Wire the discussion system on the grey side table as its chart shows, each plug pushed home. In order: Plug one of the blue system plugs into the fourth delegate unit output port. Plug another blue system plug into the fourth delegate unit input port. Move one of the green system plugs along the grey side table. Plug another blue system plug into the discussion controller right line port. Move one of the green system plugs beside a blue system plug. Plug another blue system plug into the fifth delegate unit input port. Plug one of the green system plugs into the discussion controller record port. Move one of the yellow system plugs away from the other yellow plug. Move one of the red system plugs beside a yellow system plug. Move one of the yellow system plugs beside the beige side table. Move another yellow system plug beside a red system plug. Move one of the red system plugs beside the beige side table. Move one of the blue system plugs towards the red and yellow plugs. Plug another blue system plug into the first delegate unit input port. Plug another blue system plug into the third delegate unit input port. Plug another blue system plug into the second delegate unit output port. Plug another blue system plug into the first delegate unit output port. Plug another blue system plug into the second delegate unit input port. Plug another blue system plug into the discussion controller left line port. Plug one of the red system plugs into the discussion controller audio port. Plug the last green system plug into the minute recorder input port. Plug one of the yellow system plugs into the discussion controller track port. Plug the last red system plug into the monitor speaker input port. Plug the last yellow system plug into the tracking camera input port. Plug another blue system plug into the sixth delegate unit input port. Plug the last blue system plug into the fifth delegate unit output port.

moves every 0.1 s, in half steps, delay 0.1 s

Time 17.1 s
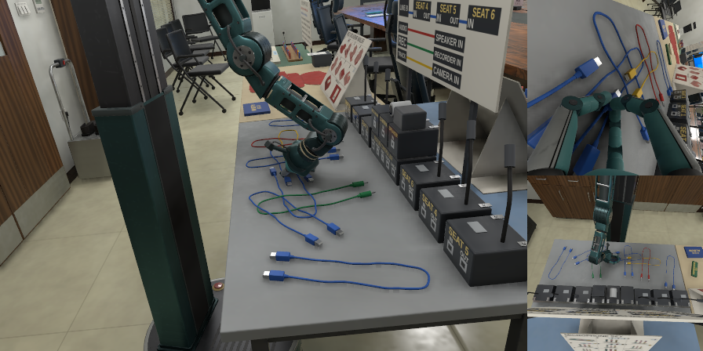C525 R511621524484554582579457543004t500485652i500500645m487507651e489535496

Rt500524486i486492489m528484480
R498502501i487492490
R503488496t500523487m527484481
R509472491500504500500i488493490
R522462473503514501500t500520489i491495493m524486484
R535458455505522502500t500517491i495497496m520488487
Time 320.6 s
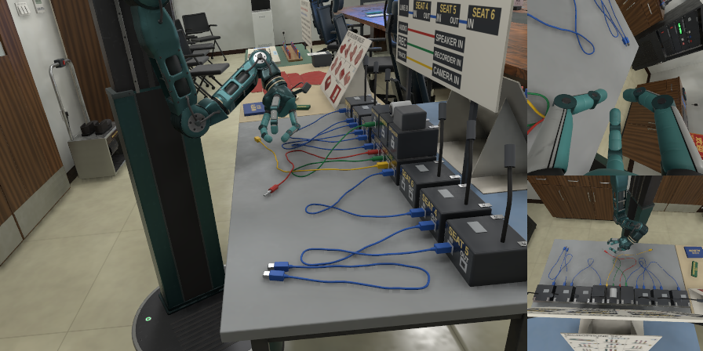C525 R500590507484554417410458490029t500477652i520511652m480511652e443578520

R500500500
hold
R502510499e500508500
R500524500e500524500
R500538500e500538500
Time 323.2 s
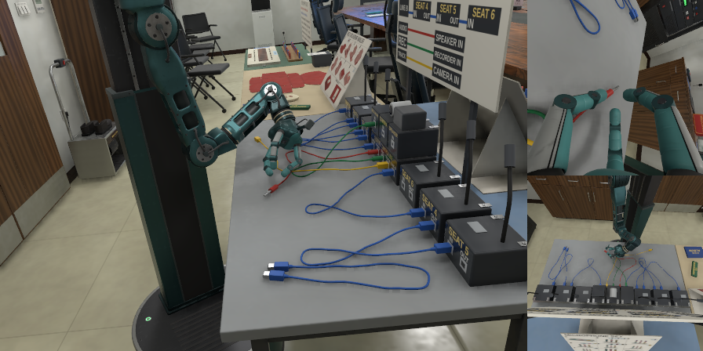C525 R498613502469554422409458507029t500477652i520511652m480511652e446600521

R495510487500522500500
R496510488500520500500
R497510490500516500500
R498510492500514500500
R498516492
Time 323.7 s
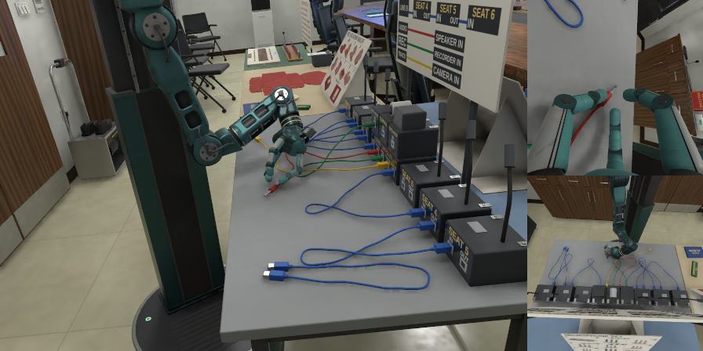C525 R497616498454554430413458525029t500477652i520511652m480511652e450599520

R495522491t500502500i498499500m502499500
R495522494502500499500t500502499i497498499m503498499
R498516496t500505498i493496497m507496497
R500510500500500500500t500501500i499500500m501500500
R500508500t500502500i497499499m503498499
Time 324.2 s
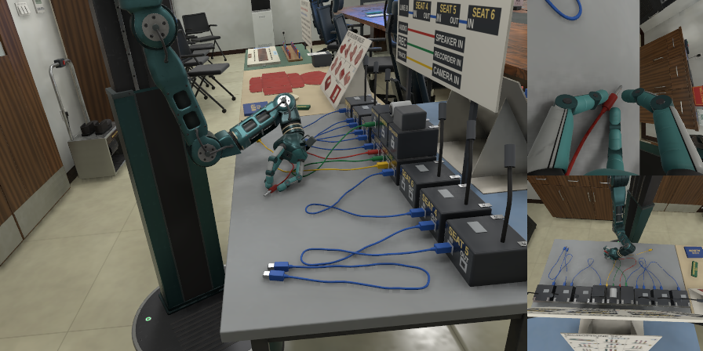C525 R496621496451555432414458528022t500480651i516509651m484510651e449599519

Rt500502500i497498499m504498499
Ri496497498
Rt500502500m503498499
Ri498499500m503498499
hold
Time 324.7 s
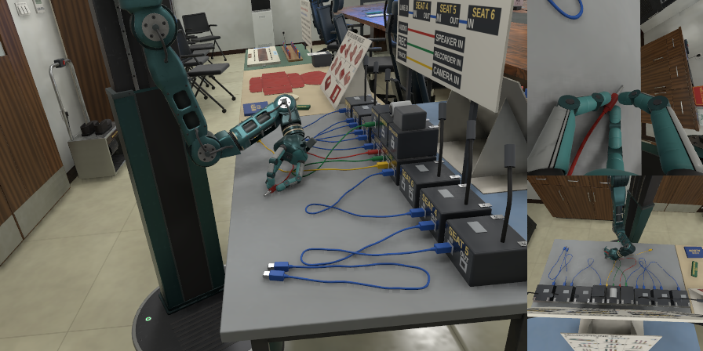C525 R496621496451555432414458528013t500484650i512507649m487508651e449599519

hold
Rt500502500i498499500m504498499
hold
Rt500503499i497498499m506497498
Rt500507497i493496496m510494494
Ri493496496m511494494
R501500497500494500500t500509497i494497497m512493494
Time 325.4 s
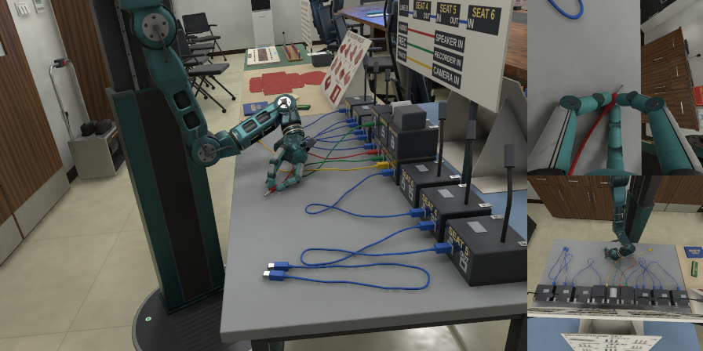C525 R496621496451555432414458528009t500485651i508504649m487507651e449599519

R502496495500488500500
R505492493500484500500
R507488492500480500500t500505497i503502502m508496496
R509486491500474500500
R510486488500470500500i502501501
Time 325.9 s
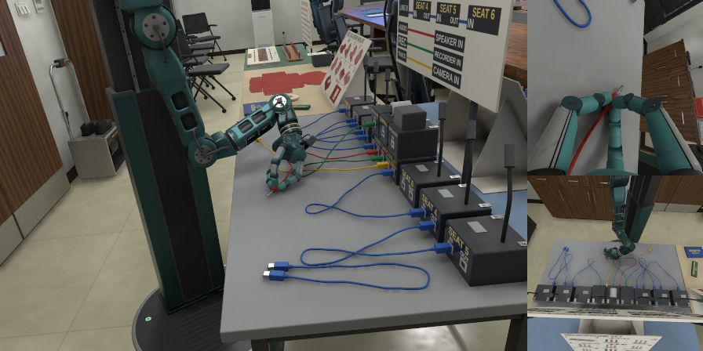C525 R497620495460555427411458518005t500485652i504502647m488507651e445600519

R513484486500466500500t500503499i504502502m504498498
R516482483500464500500
R518482482500462500500
R519482484500462500500
R519484485500462500500
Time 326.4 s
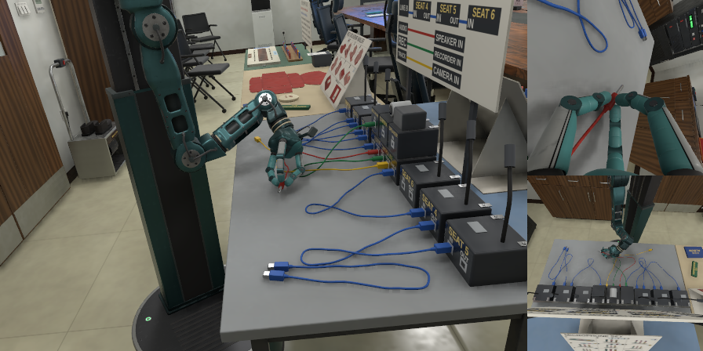C525 R502615491485555418410458488010t500484652i508505649m487507651e437601515

R523484484500462500500
R525484483499462498500
R527486482499462498500
R528486481498462501500
R531486482500462500500
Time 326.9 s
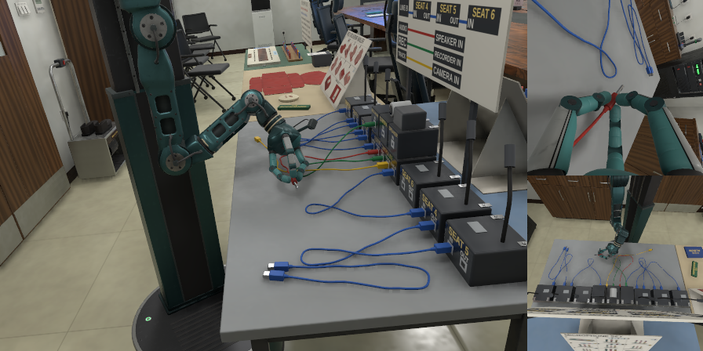C525 R509611486516555418420459457010t500484652i509505650m487507651e428601513

R532486483500462500500
R534486482500462500500
R536486483500462500500
R539484484500462500500
R540484486500462500500
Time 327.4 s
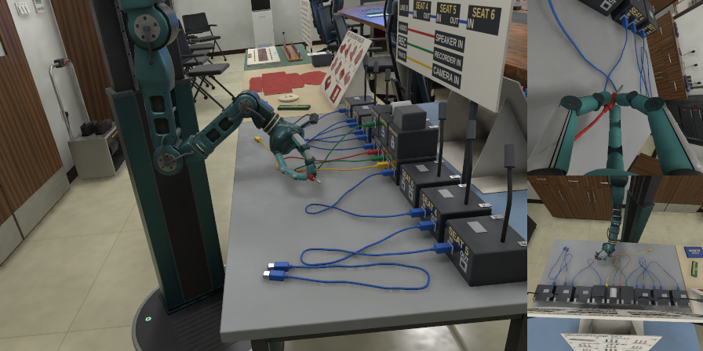C525 R519607482544555429441458431010t500484652i509505650m487507651e426601514

R541484488500460500500
R542484489500460500500
R543482491500462500500
R545480492500462500500
R546478494500462500500t500505498i499500500m504497498
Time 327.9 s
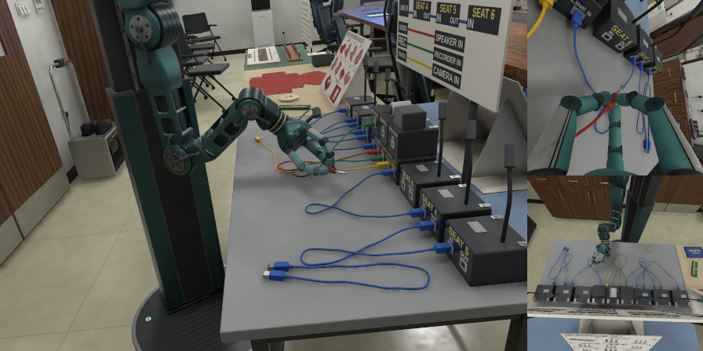C525 R531603479567555449469458414010t500484652i509505650m487507651e437601512

R546480497500462500500t500504498m504497498
R546480498500462500500m504497498
R549480499500462500500t500504498m505497498
R552482504500462500500i501500500m504497498
R551486516501464502500m504497498
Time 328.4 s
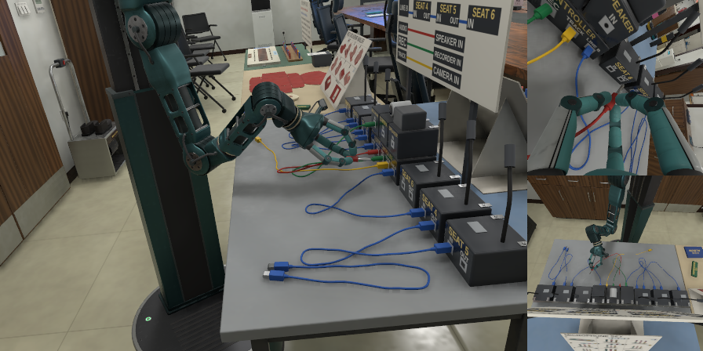C525 R545597479581554477502458409010t500485652i508505649m487507652e453598502

R549490529501466502500m504497498
R540496547500472500500
R531502556500480500500
R520510555500488500500
R510512545
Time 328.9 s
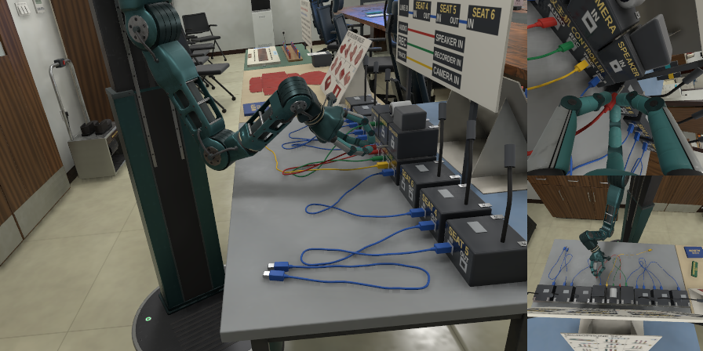C525 R557595489584555501528458413010t500485651i509505650m487507652e465593498

R504508525
hold
hold
hold
hold
